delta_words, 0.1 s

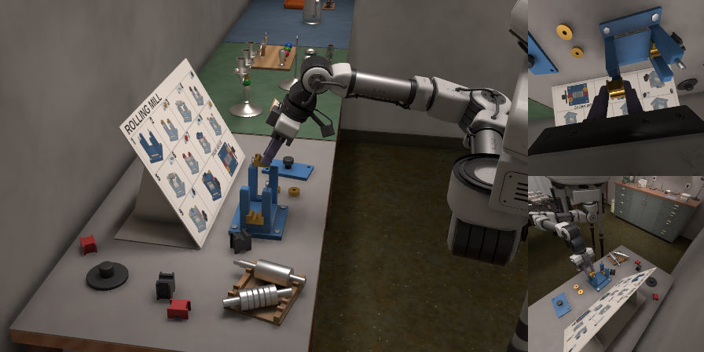R 16 639 1230, -44 90 7, -16 0 -99, 28. Base. Camera 788, 1 49 87, 100 -1 0

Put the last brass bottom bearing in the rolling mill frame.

R down 12 near 1 ccw 1 close 26 B500500500
